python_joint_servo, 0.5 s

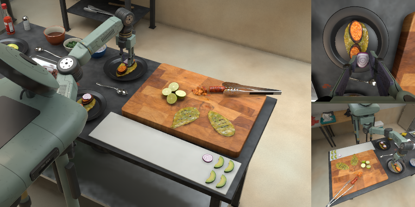R joints -34 106 80 50 84 108 -20, 866 91 86, 0 0 -100, 4 -100 0, 32. Torso joints 533. Base. Camera -512 -810 1228, 67 36 -66, 48 -88 1
arm.servo_j([-0.599, 1.852, 1.394, 0.875, 1.460, 1.879, -0.353])
arm.gripper.move(0.032)
torso.move(0.533)
base.move(0.000, 0.000, 0.000)

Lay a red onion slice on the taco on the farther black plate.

arm.servo_j([-0.688, 1.797, 1.407, 0.968, 1.472, 1.829, -0.347])
arm.gripper.move(0.031)
